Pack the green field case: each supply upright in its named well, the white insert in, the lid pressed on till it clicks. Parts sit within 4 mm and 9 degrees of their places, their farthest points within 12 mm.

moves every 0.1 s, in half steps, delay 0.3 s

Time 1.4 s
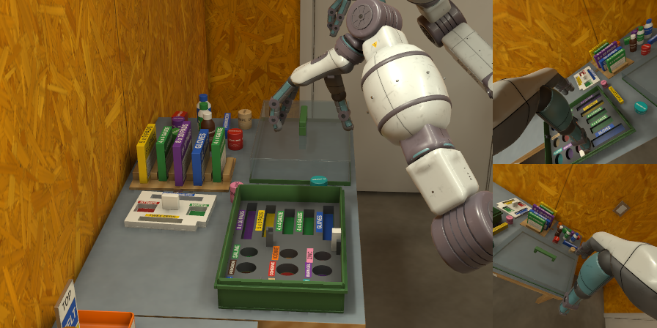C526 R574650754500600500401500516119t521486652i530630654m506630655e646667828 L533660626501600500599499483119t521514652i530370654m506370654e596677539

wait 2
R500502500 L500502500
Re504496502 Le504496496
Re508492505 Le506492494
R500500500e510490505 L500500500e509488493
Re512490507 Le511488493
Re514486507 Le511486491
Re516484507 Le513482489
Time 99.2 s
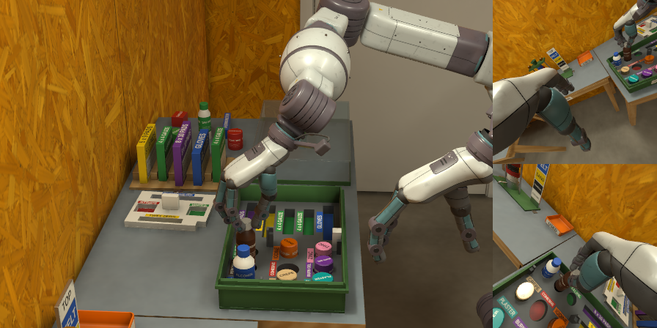C526 R498692579495600501403495475013t522541653i530573654m505576654e554625699 L566660504501600500600499504119t521514652i530370654m506370654e685656461

R498518500t500509497i500495498m501494497e498504496
R500516500t500503499i500498499m500498499
R500512500t500499500i500501500m500501500
R500508500
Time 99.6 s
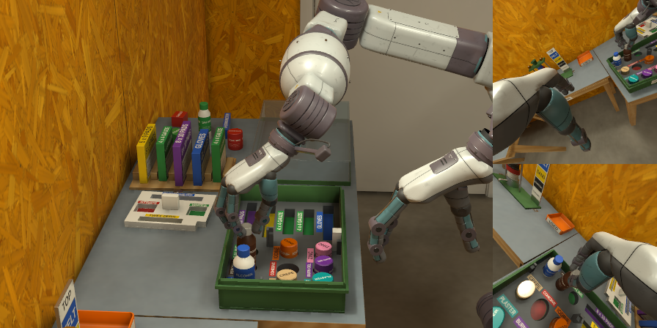C526 R499695579495600501403495475013t522541653i530573654m505576654e553627699 L566660504501600500600499504119t521514652i530370654m506370654e685656461

Ri500501500m500501500
Rt500499500i500501500m500501500
Rt500497500i500504500m500503500
Rt500493500i500509501m500506500
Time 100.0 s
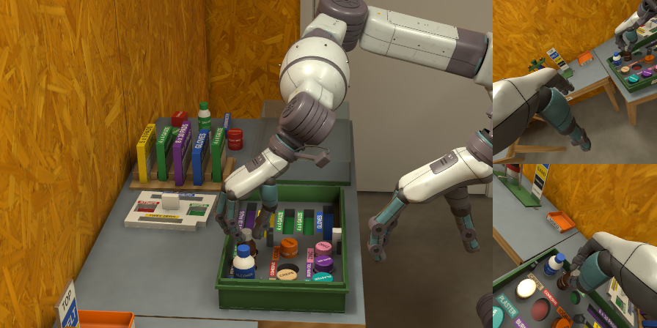C526 R498698579494600501403495475015t522539653i530573654m505577654e553628699 L566660503501600500600499504119t521514652i530370654m506370654e685656461

hold
Rt499496500m500503500
R500496500m501500500
R500486502
R499474510t500499500i500502500m500501500
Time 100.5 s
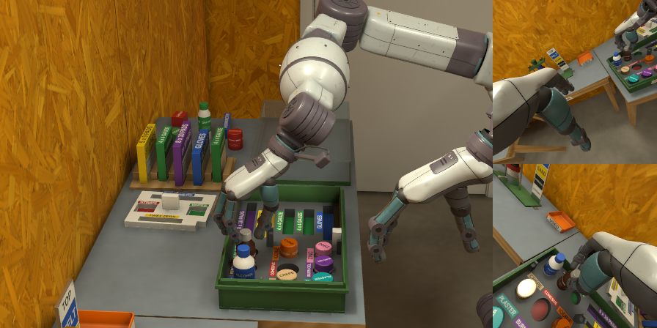C526 R498699579494600501403495475028t522534653i530581655m505583655e553628699 L566660504501600500600499504119t521514652i530370654m506370654e685656461

R500462528500498500500t500495500i500505500m500505500
R499456550t500492500i500508500m500508500e515476551
R495460580500498498500t500491500i500508500m500508500e521476576
R495470602500496498500e526488596
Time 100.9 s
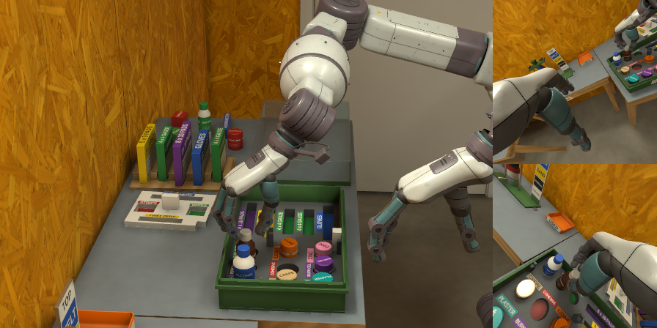C526 R498697580495600501403495475030t521533653i530583655m506583655e553627700 L565660503501600500600499504119t521514652i530370654m506370654e685656461

R494484612500496498500t500497500e529502606
R494492614500496498500e533502602
R494496614e537508603
R494498612500496498500e541512601
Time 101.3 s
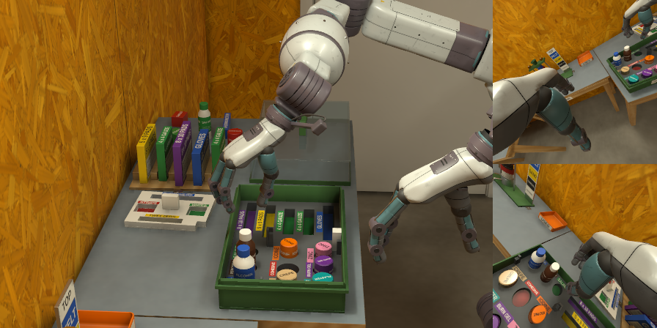C526 R498688596495600501404495472048t521524653i530592655m506592655e557623715 L566660503501600501600499504119t521514652i530370654m506370654e686656461

R494502614500496496500e544516595
R492500614e548514591
R494500614500498498500e550518588
R494500612500496498500e554520586
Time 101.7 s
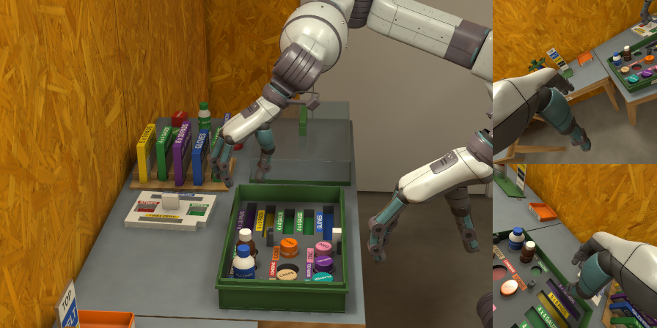C526 R496687620495600501405496470049t521523653i530593655m506593655e565625737 L566660503501600501600499504119t521514652i530370654m506370654e686656461

R494500612500496498500e557518580
R494502614500496498500e557520574
R494500612e559518570
R494502614500498498500e560518564
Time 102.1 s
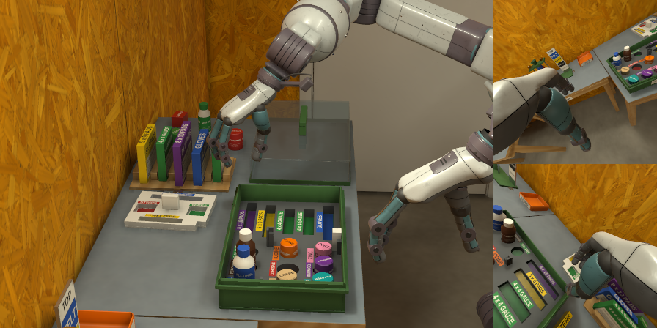C526 R495687642496600500405496468049t521523653i530593655m506593655e576628757 L565660504501600501600499504119t521514652i530370654m506370654e686656461

R494502614500496498500e558520558
R494500612500496498500e556524554
R494498612e555522548
R494500614500498498500e555518544
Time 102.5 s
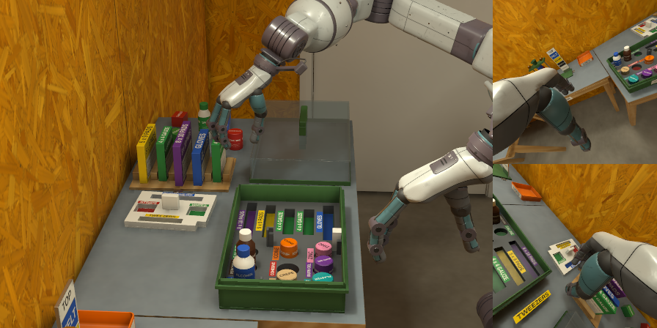C526 R494687669497600500406497465049t521523653i530593655m506593655e589633772 L566660504501600501600499504119t521514652i530370654m506370654e686656461

R494502614500496498500
R492498612
R494504612502496498500
R494508614e544514527
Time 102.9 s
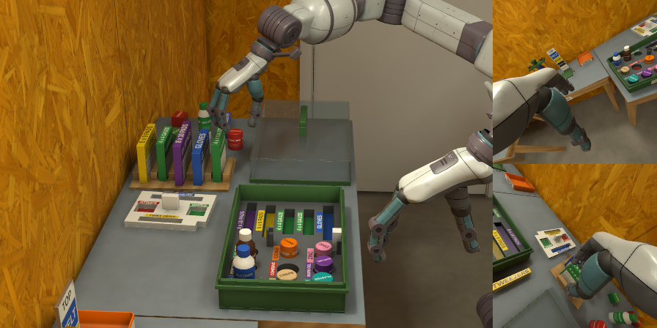C526 R492687694498600500407498463049t521523653i530593655m506593655e601637783 L566660504501600501600499504119t521514652i530370654m506370654e685656461

R492518612500498498500e542514525
R493528604500498500500e535518520
R496544588500498500500
R497552570500498500500
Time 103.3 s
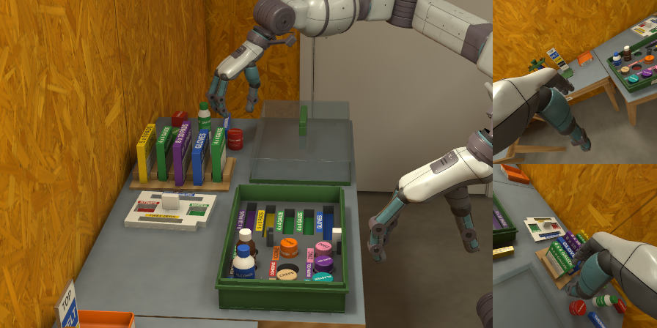C526 R491688718499600500408499460049t521523653i530593655m506593655e612642790 L566660504501600501600499504119t521514652i530370654m506370654e686656461

R497554542
R499548522
R500536506502500500500
R500524500
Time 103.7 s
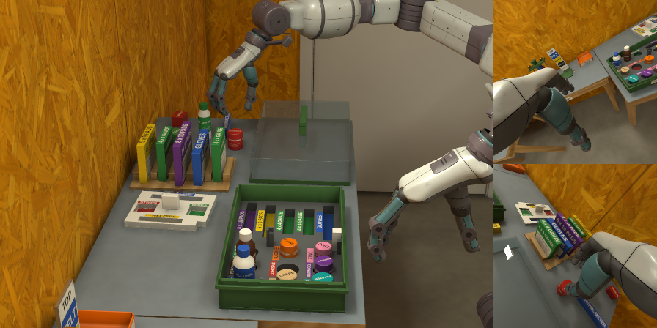C526 R490694736499600499409499459049t521523653i530593655m506593655e618647794 L566660504501600500600499504119t521514652i530370654m506370654e686656461

R500512498
hold
R500502500
hold
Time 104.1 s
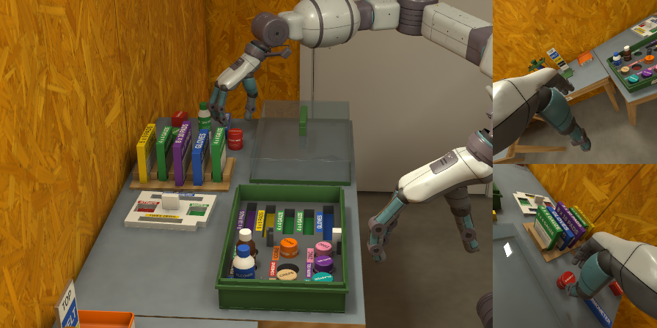C526 R489704740500600500409500458049t521523653i530593655m506593655e619649795 L566660504501600500600499504119t521514652i530370654m506370654e686656461

hold
R500502500
R500512500
R500524500
R500534500
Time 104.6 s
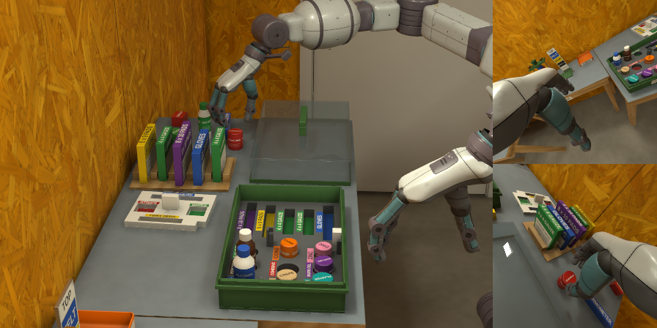C526 R489705740499600500409500458049t521523653i530593655m506593655e619650795 L566660504501600500600499504119t521514652i530370654m506370654e686656461

R500536500t500503500i500497500m500498500e498502500
R500530500t500506500i500494500m500495500
R500518500i500494500m500495500
R500510500t500505500i500494500m500495500
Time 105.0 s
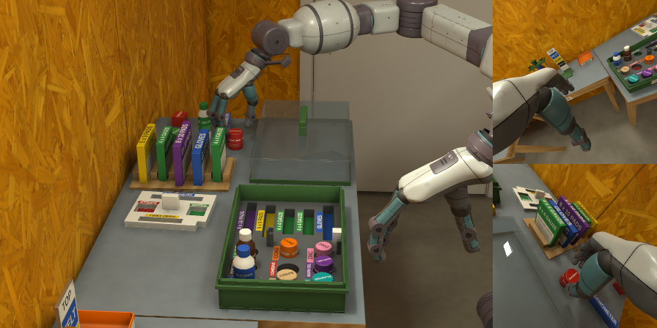C526 R489711740500600500409500458049t521523653i530593655m506593655e618651795 L566660504501600500600499504119t521514652i530370654m506370654e686656461

Rt500504500i500494500m500495500
Rt500504500i500494500m500495500
Rt500500499i500498500m500499500
Rt500505499i500496499m500499499
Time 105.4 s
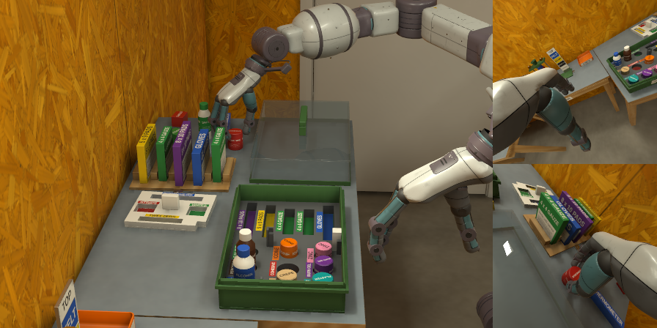C526 R489714740499600500409500458037t521529653i530586655m506587655e618651795 L566660504501600500600499504119t521514652i530370654m506370654e686656461

Rt501510498i500494498m500498499
Rt501513498i500492498m500497499
Rm500497499
R500496500t501513498i499492498m500496499
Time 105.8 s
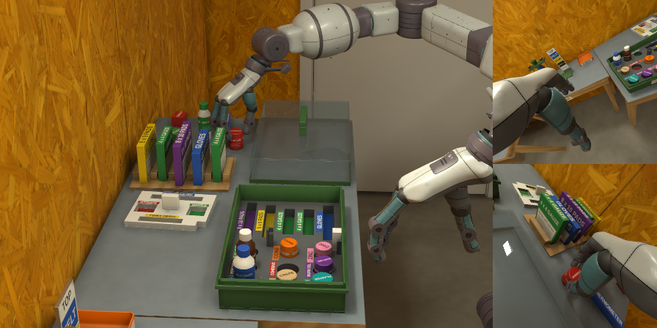C526 R489714740499600500409500458035t521528653i530583655m506586655e618651795 L566660504501600500600499504119t521514652i530370654m506370654e686656461

R500490500
R500480500
R500474500
R500476498
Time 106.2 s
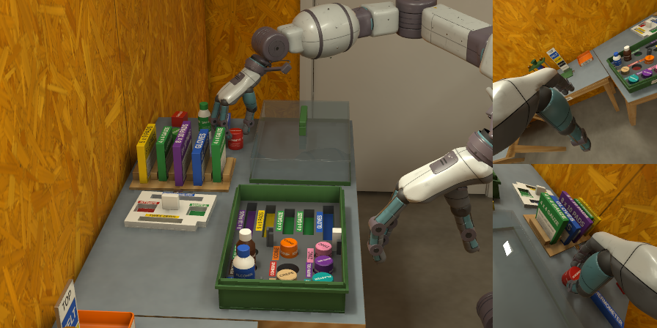C526 R489714740500600500409500458034t521530653i530583655m506585655e618651795 L566660504501600500600499504119t521514652i530370654m506370654e686656461

R500484498
R500492500
hold
hold
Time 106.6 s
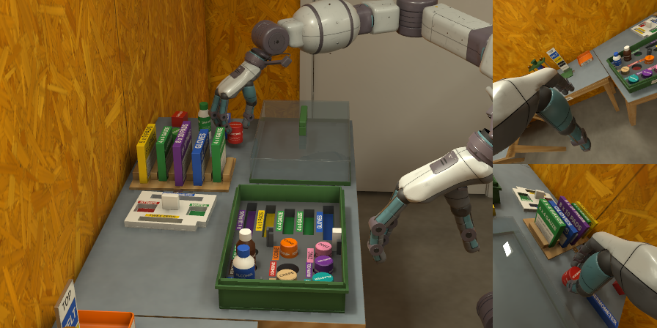C526 R489709740499600500409500458034t521530653i530583655m506585655e619650795 L566660504501600500600499504119t521514652i530370654m506370654e686656461

hold
R500490500
R500478500
R500456500
R500438496e498480498 Le500502500
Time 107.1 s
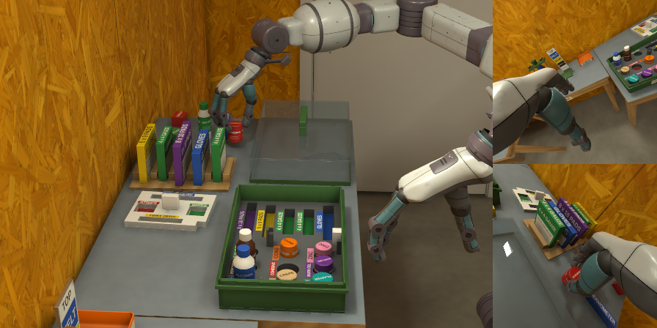C526 R489708740500600500409500458034t521530653i530583655m506585655e619650795 L566660504501600500600499504119t521514652i530370654m506370654e686656461

R503418484e496474496
R506408468500498498500e489470491
R510420441e483474489
R514440417e479476487
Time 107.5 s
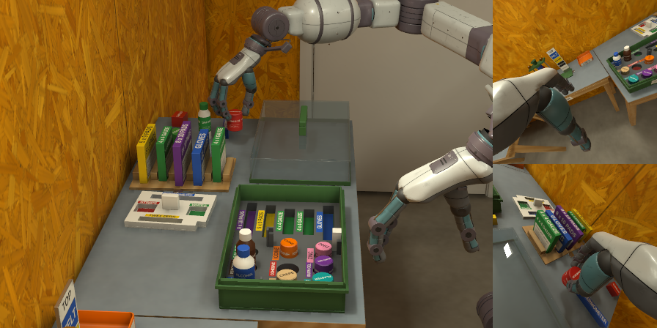C526 R489700740499600500409499458034t521530653i530583655m506585655e619648795 L565660504501600500600499504119t521514652i530370654m506370654e685656461

R515464403e475478484
R517480397e471478482
R517492393e469478480
R517500393
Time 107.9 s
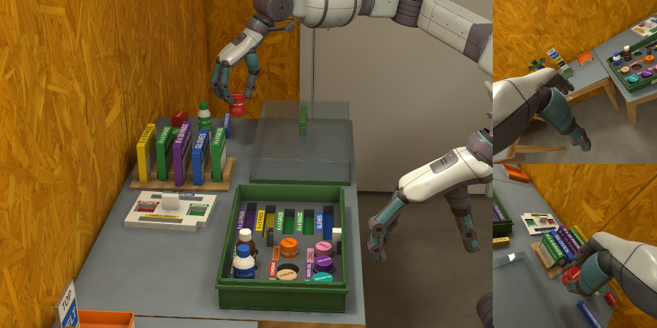C526 R492682725500600500409500457034t521530653i530583655m506585655e616642792 L566660504501600500600499504119t521514652i530370654m506370654e685656461

R519506393
R519504391e460480471
R519506391498500498500
R517504393
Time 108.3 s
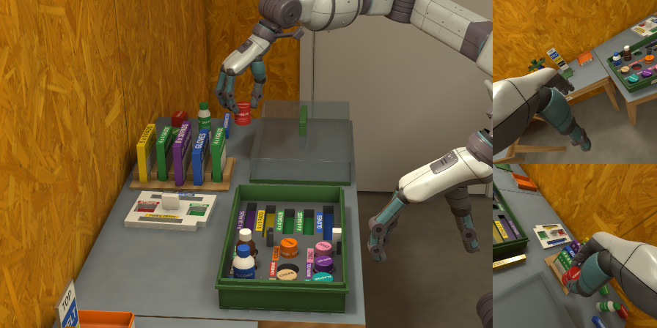C526 R496681703500600501409500458034t521530653i530583655m506585655e609638788 L566660504501600500600499504119t521514652i530370654m506370654e685656461

R517506393e451480459
R517506393e449474452
R519506393e446478446
R519504393e446480444
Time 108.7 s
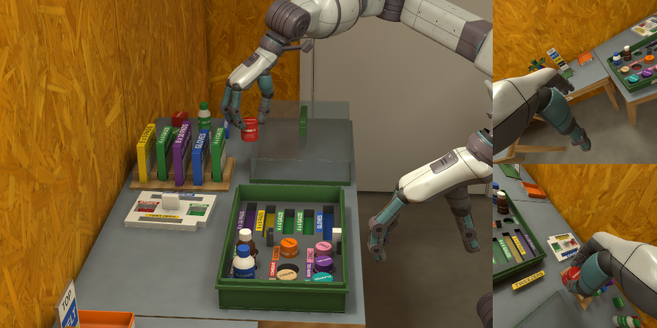C526 R500682679501600500409501458034t521530653i530583655m506585655e599634781 L566660503501600500600499504119t521514652i530370654m506370654e685656461

R517504393e446480440
R517504393e446480436
R519508393e447480430
R519504393500500500500e447482426
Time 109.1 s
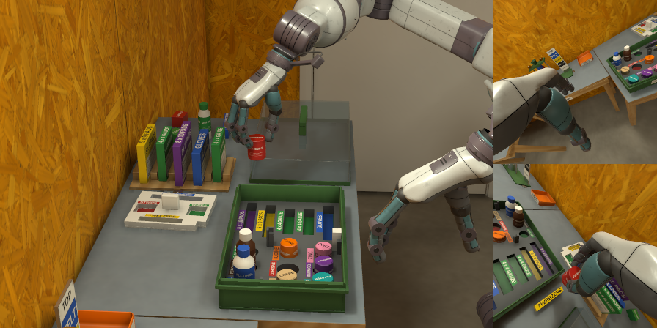C526 R504683656501600500409501458034t521530653i530583655m506585655e588629770 L566660504501600500600499504119t521514652i530370654m506370654e685656461

R519506393e447484420
R517504393e451482419
R517506393e454482413
R517506393e456488411
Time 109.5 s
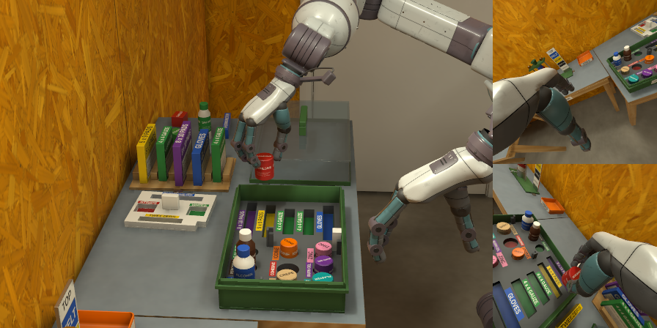C526 R509684633501600500409501458034t521530653i530583655m506585655e576625755 L566660504501600500600499504119t521514652i530370654m506370654e685656461

R519508393e460488409
R519510393e462494407
R517516395500500500500e464500405
R517528399e468506408
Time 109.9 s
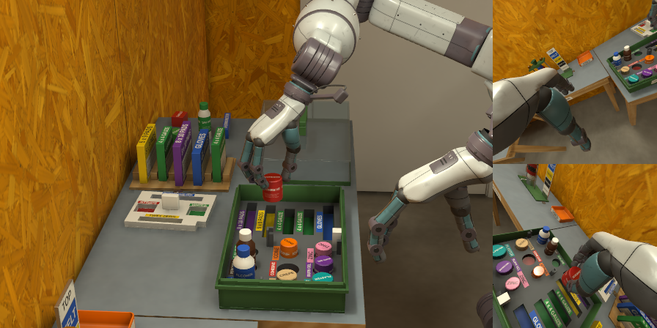C526 R513686610502600500409502458034t521530653i530583655m506585655e566621736 L566660504501600500600499504119t521514652i530370654m506370654e685656461

R514538413e473512418
R513548429e479518432
R509552453e483522451
R506550472498500500500e488524473
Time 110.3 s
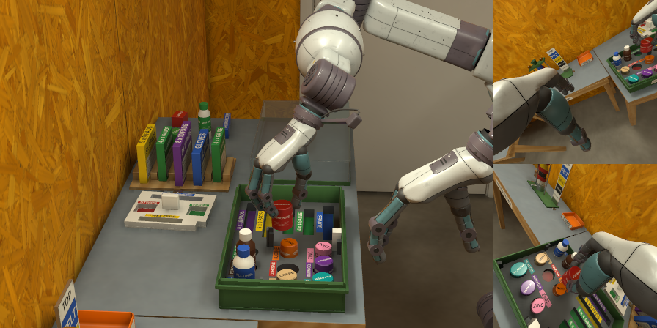C526 R517690588502600501409502458034t521530653i530583655m506585655e558621716 L566660503501600500600499504119t521514652i530370654m506370654e685656461

R501538486
R502532494
R500520500
R500514500
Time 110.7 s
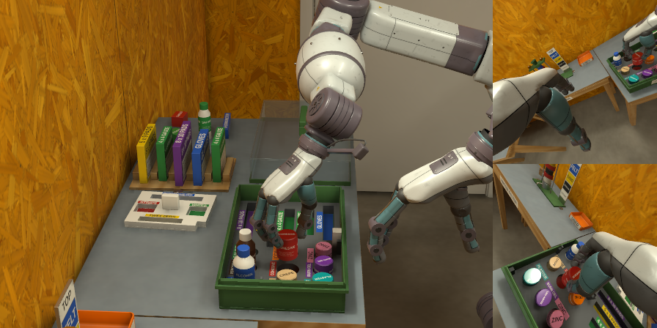C526 R518701578502600500409502458034t521530653i530583655m506585655e555625704 L565660503501600500600499504119t521514652i530370654m506370654e685656461

R500506500
hold
R500500502
hold
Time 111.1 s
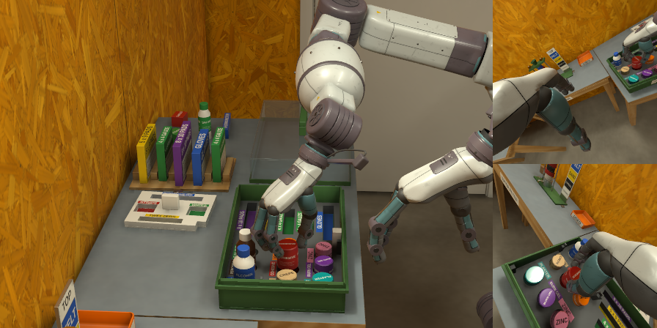C526 R518705578502600500409502458034t521530653i530583655m506585655e553628704 L566660504501600500600499504119t521514652i530370654m506370654e685656461

hold
hold
R500504500502500500500
R500508500
R500512498502500500500
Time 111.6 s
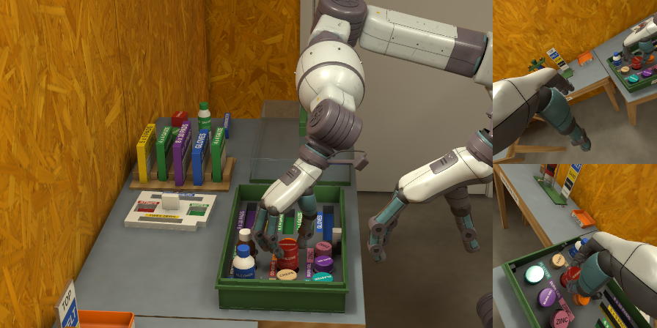C526 R518705578502600500409502458034t521530653i530583655m506585655e553629704 L566660504501600500600499504119t521514652i530370654m506370654e686656461

R500512498
R500512500
R500514500
R500516500
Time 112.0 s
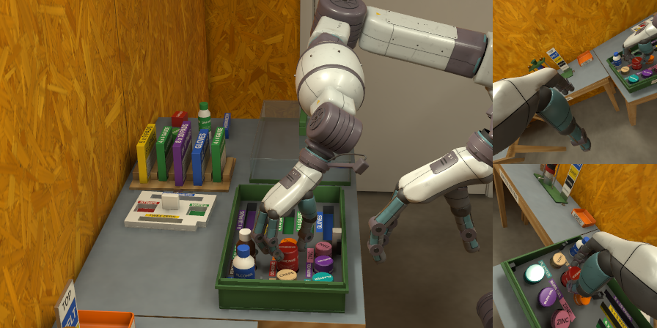C526 R518707578502600501409503458034t521530653i530583655m506585655e553629703 L566660504501600500600499504119t521514652i530370654m506370654e685656461

R500518500t501509498i500494498m500497499e498506498
R500518500t500503500i500498500m500499500e500500500
R502514500t500499500i500501500m500501500e498504498 Le496506498
R502508500
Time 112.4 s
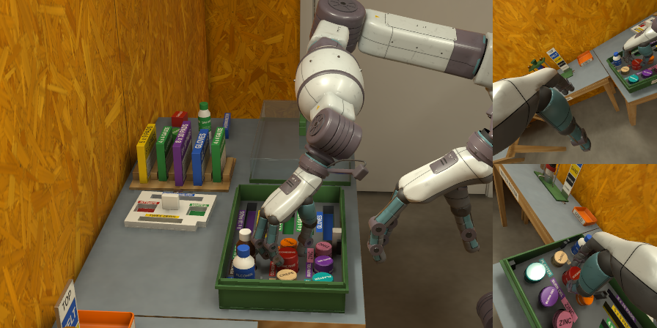C526 R518710578502600501409503458034t521530653i530583655m506585655e553631703 L566660504501600500600499504119t521514652i530370654m506370654e685656461

Ri500501500m500501500
Rt500499500i500501500m500501500
Rt500497500i500503500m500503500
Rt500495500i500505500m500504500
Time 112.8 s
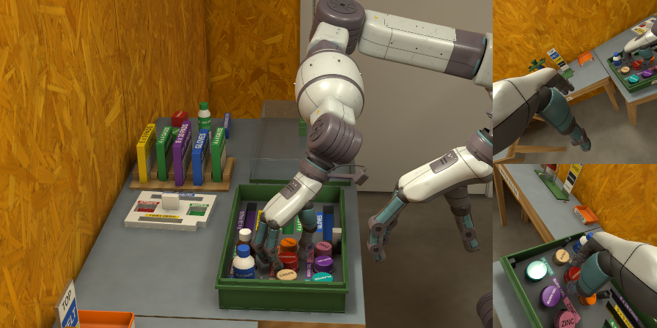C526 R518713578502600501409502458037t521528654i530585655m506587655e552632702 L565660503501600500600499504119t521514652i530370654m506370654e685657461

Rt500497500i500503500
R500498500t500499500i500503500m500501500
R500488500t500501500
R500474500i500501500
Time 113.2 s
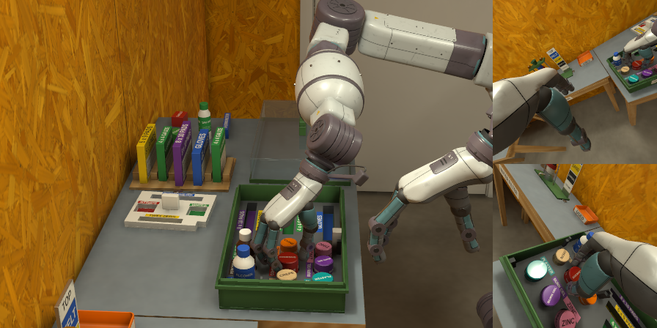C526 R519713578502600501409502458044t521525653i530589655m505590655e552632702 L566660503501600500600499504119t521514652i530370654m506370654e685657461

R500454502
R497436508t500503500i500497500m500498500e511464513
R492418526t500506500i500493500m500494500e518452529
R487412547e523456552
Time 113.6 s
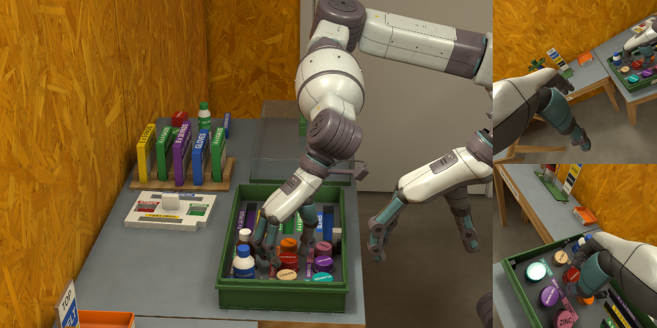C526 R519709578502600501409502458045t521525653i530590655m505590655e553631703 L565660503501600500600499504119t521514652i530370654m506370654e685657461

R479424573t500505500m500495500e525468570
R474442590t500504499i500497499m500499499e528480584
R471462600500502500500t500501500i500499500m500499500e530490588
R473474602t500501500m500499500e532500590
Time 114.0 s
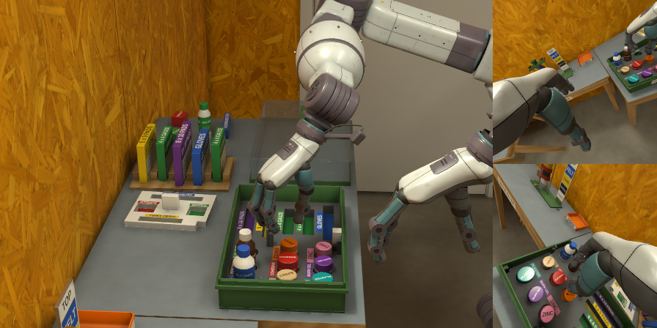C526 R517692585502600501409502458033t521530653i530584655m506585655e556622709 L566660503501600501600499504119t521514652i530370654m506370654e685657461

R471482604e534504589
R471488606e536510587
R471490606500502500500e538514585
R471494608e539518579
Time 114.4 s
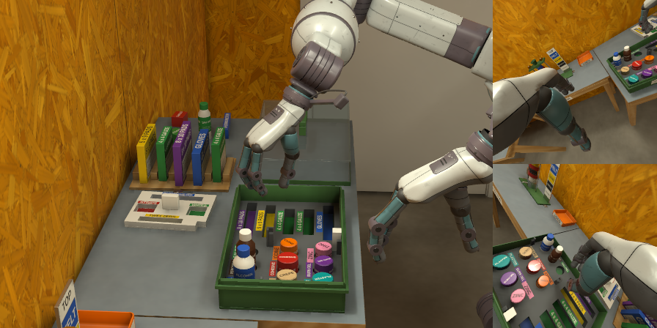C526 R510684607501600501409502459030t521533653i530583655m506583655e563620728 L565660504501600501600499504119t521514652i530370654m506370654e685657461

R471492608e541514573
R471492606500502500500e543514571
R471492606e544518567
R471494606e546518565
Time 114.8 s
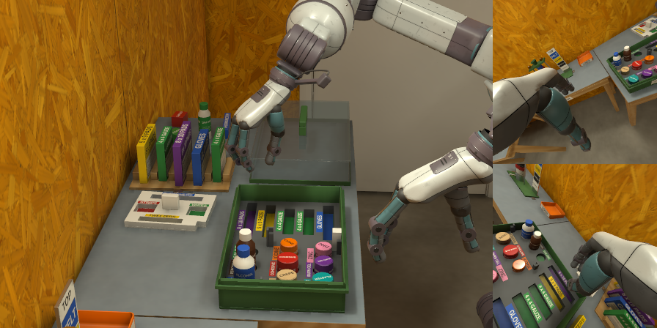C526 R504682630501600501409501459029t521533653i530583655m506583655e571623746 L566660504501600500600499504119t521514652i530370654m506370654e685657461

R471496608e542516555
R469492606500502500500
R471494606
R471496606500502500500e541518545
